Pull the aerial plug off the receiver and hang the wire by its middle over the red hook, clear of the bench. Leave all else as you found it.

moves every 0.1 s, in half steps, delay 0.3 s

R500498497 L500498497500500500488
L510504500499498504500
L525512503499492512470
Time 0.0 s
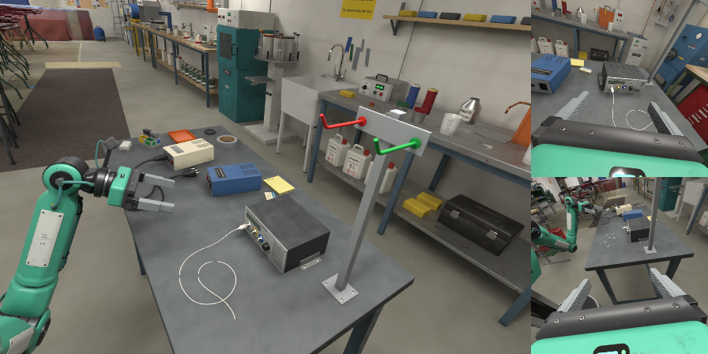C529 R566590271449542575582500557110e558627169 L453598389592532521525490404110e374660341

L543522506496488519500
L556528508494486525484
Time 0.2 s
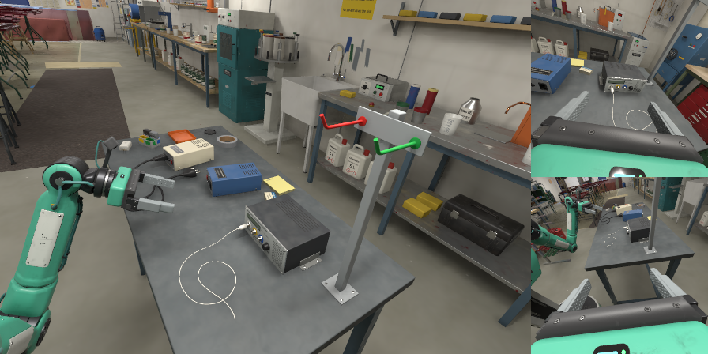C529 R566590271449542575582500557110e558627169 L454599389592533521526490404098e373660341

L565534509494484530500
L566534510492482531484
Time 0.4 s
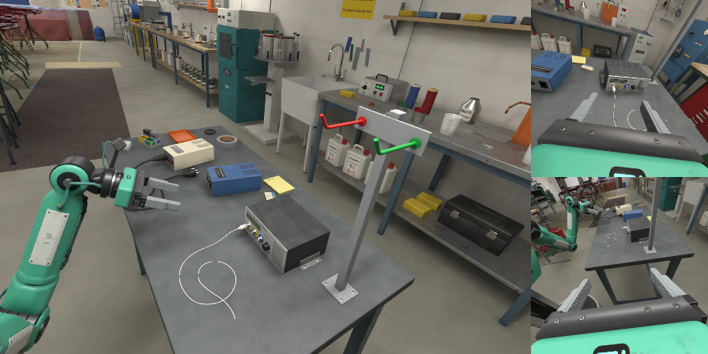C529 R566590271449542575582500557110e558627169 L458601390588540525530491405080e372657344

L565534509494482530500
L566534507495482531487
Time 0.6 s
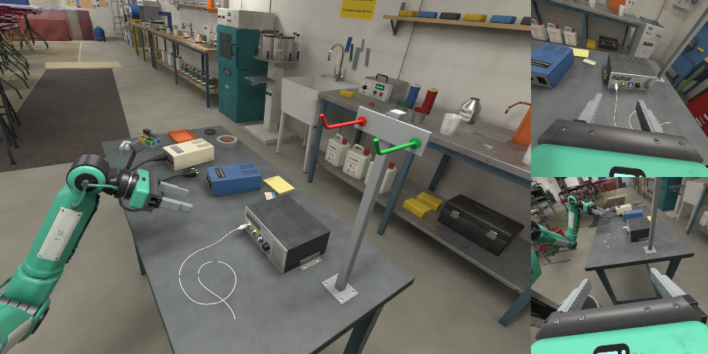C529 R566590271449542575582500557110e558627169 L465605391582550528537492407064e371651350

L566538510495482528500
L567542516494484525500
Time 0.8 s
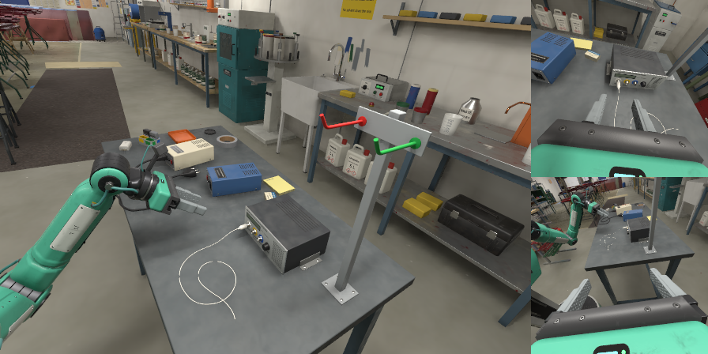C529 R567590271449542575582500557110e558627169 L473609393574559532543494410048e370643356

L555542519497490518500
L536536518
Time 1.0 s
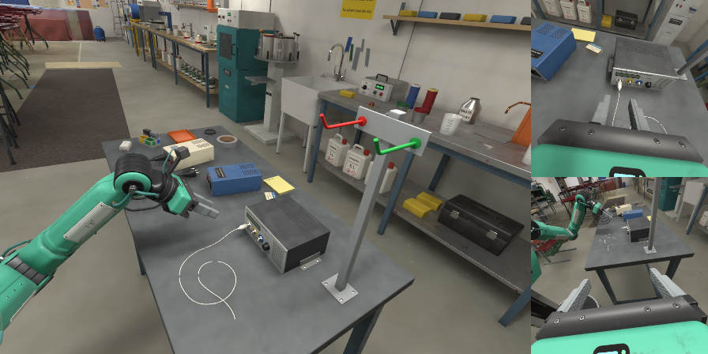C529 R566590271449542575582500557110e558627169 L480613394565568535550497413034e371633364

R497498498 L519522508499498502500
L506508502500500500497
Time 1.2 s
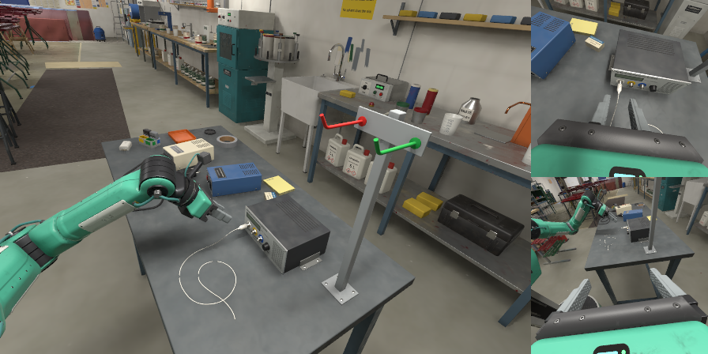C529 R567590271449542575582500557110e558627169 L486619396558573537553500415034e373623370

hold
hold
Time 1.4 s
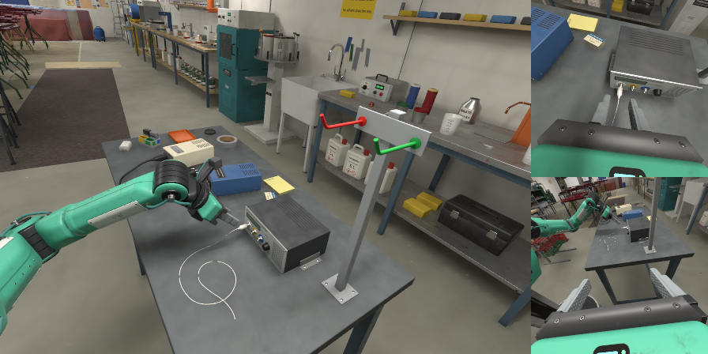C529 R566590271449542575582500557110e558627169 L489622398557574537554500416034e374622370

hold
hold
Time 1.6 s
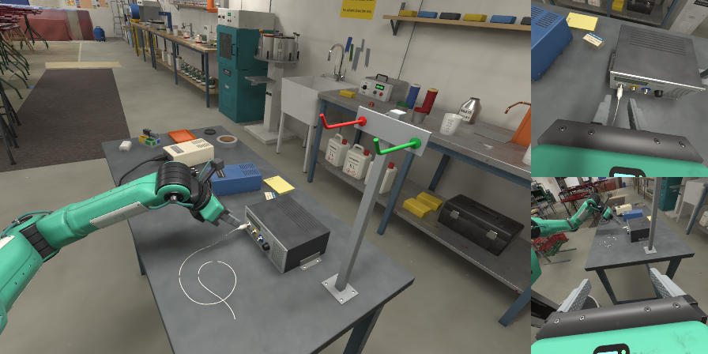C529 R566590271449542575582500557110e558627169 L489622398557573537554500416031e374622370

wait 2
L498494496
hold
L498494496
hold
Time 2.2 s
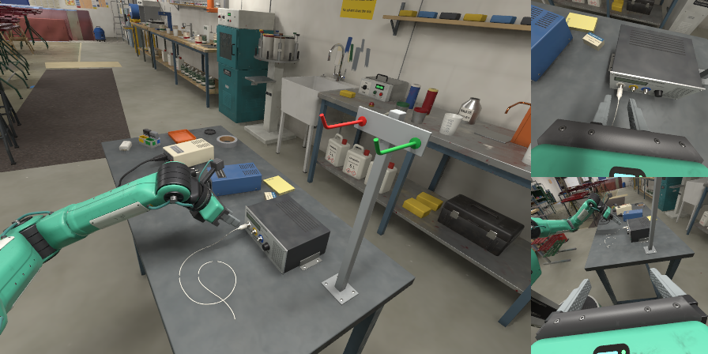C529 R566590271449542575582500557110e558627169 L489622398557573537554500416031e374622370

hold
L500502497
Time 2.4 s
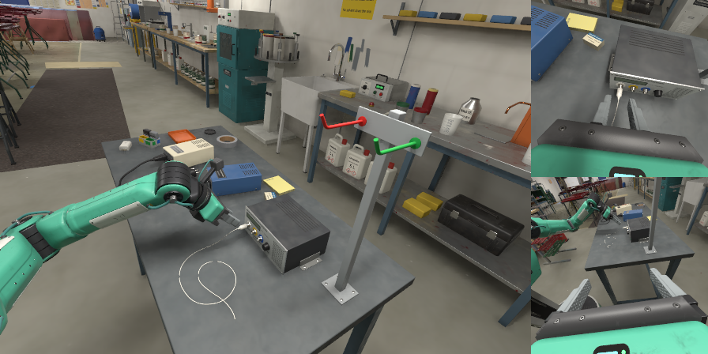C529 R566590271449542575582500557110e558627169 L489622398557573537554500416031e374622370

L508516503
L519532508
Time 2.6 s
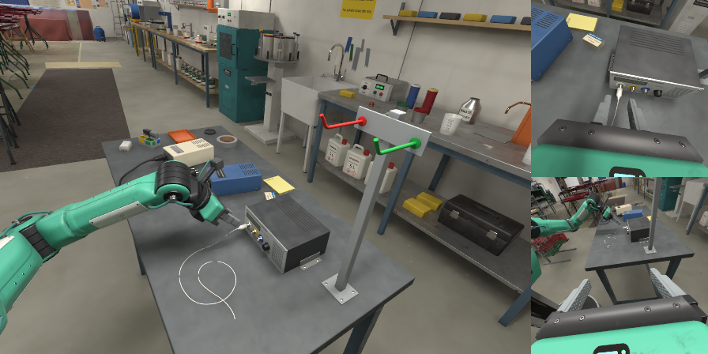C529 R566590271449542575582500557110e558627169 L489621398557573537554500416031e374622370

L525536513
L524534515
